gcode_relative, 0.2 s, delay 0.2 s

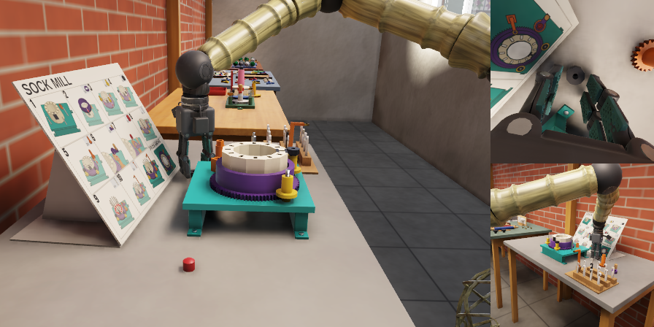R 805 -216 29, 0 0 -100, -89 -45 0, 40. Base. Camera 657 751 346, 3 -95 -30, -100 -4 3

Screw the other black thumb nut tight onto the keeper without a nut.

G91 G1 X0.0 Y0.3 Z-0.5 A0.0 B0.0 C0.0 S40.4
